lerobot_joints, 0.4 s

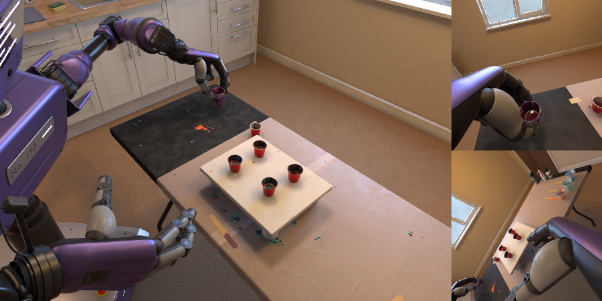R joints 64 48 0 129 92 -87 107, 648 -252 1059, -2 97 -26, 91 -10 -41, 168, tips 26 -19 216, 37 182 218, 7 183 219, -22 184 213, -49 181 180. L joints 140 86 -105 134 -119 86 -73, 707 574 844, 34 -23 -91, -60 -80 -3, 48, tips 26 -43 218, 42 -118 220, 11 -116 219, -18 -75 98, -39 -73 89. Torso joints 148. Camera 869 -696 1617, -7 75 -66, 100 9 -1
{"right_j1.pos": 64.5, "right_j2.pos": 47.9, "right_j3.pos": 0.3, "right_j4.pos": 129.2, "right_j5.pos": 91.7, "right_j6.pos": -86.8, "right_j7.pos": 107.1, "right_grip.pos": 100, "right_thumb_x.pos": 26.2, "right_thumb_y.pos": -18.5, "right_thumb_z.pos": 216.2, "right_index_x.pos": 36.9, "right_index_y.pos": 182.4, "right_index_z.pos": 218.3, "right_middle_x.pos": 6.9, "right_middle_y.pos": 183.1, "right_middle_z.pos": 219.3, "right_ring_x.pos": -21.9, "right_ring_y.pos": 183.8, "right_ring_z.pos": 212.8, "right_little_x.pos": -49.1, "right_little_y.pos": 180.7, "right_little_z.pos": 180.0, "left_j1.pos": 139.8, "left_j2.pos": 86.1, "left_j3.pos": -105.4, "left_j4.pos": 133.6, "left_j5.pos": -119.2, "left_j6.pos": 86.5, "left_j7.pos": -73.2, "left_grip.pos": 28, "left_thumb_x.pos": 26.2, "left_thumb_y.pos": -42.6, "left_thumb_z.pos": 217.8, "left_index_x.pos": 41.7, "left_index_y.pos": -117.5, "left_index_z.pos": 219.6, "left_middle_x.pos": 11.4, "left_middle_y.pos": -115.8, "left_middle_z.pos": 219.4, "left_ring_x.pos": -17.8, "left_ring_y.pos": -75.3, "left_ring_z.pos": 98.0, "left_little_x.pos": -38.9, "left_little_y.pos": -73.1, "left_little_z.pos": 88.7, "t1.pos": 148.2}

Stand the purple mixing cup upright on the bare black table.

{"right_j1.pos": 64.6, "right_j2.pos": 47.9, "right_j3.pos": 0.2, "right_j4.pos": 129.3, "right_j5.pos": 91.5, "right_j6.pos": -86.8, "right_j7.pos": 107.3, "right_grip.pos": 100, "right_thumb_x.pos": 26.1, "right_thumb_y.pos": -18.5, "right_thumb_z.pos": 216.2, "right_index_x.pos": 36.9, "right_index_y.pos": 182.3, "right_index_z.pos": 218.3, "right_middle_x.pos": 6.9, "right_middle_y.pos": 183.1, "right_middle_z.pos": 219.3, "right_ring_x.pos": -22.0, "right_ring_y.pos": 183.8, "right_ring_z.pos": 212.8, "right_little_x.pos": -49.1, "right_little_y.pos": 180.7, "right_little_z.pos": 180.0, "left_j1.pos": 136.7, "left_j2.pos": 86.8, "left_j3.pos": -106.4, "left_j4.pos": 134.6, "left_j5.pos": -121.7, "left_j6.pos": 86.6, "left_j7.pos": -70.6, "left_grip.pos": 20, "left_thumb_x.pos": 27.1, "left_thumb_y.pos": -50.3, "left_thumb_z.pos": 216.5, "left_index_x.pos": 41.4, "left_index_y.pos": -112.1, "left_index_z.pos": 218.3, "left_middle_x.pos": 11.2, "left_middle_y.pos": -113.3, "left_middle_z.pos": 218.1, "left_ring_x.pos": -17.4, "left_ring_y.pos": -75.1, "left_ring_z.pos": 98.3, "left_little_x.pos": -37.5, "left_little_y.pos": -72.3, "left_little_z.pos": 88.8, "t1.pos": 148.2}
